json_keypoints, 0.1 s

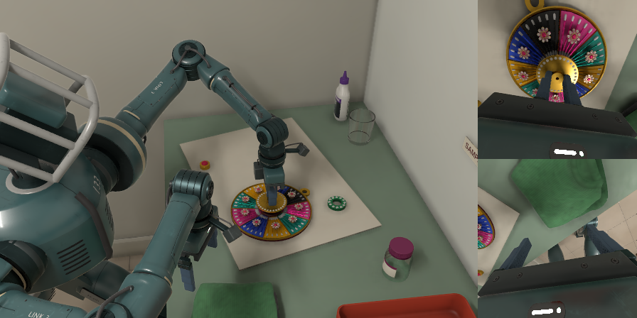R 349 45 153, 0 0 -100, 0 -100 0, 110. L 403 379 60, 0 0 -100, 43 -90 0, 23. Base. Camera 672 -567 963, -28 73 -62, 94 33 -3
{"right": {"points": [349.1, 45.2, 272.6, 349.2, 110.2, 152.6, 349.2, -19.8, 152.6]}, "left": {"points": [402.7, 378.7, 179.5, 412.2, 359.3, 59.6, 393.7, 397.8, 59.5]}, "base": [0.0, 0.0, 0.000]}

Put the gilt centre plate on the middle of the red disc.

{"right": {"points": [349.2, 45.2, 272.6, 349.2, 110.1, 152.6, 349.2, -19.9, 152.6]}, "left": {"points": [402.9, 378.9, 179.7, 411.6, 361.6, 59.7, 394.7, 396.1, 59.6]}, "base": [-0.1, 0.0, 0.000]}
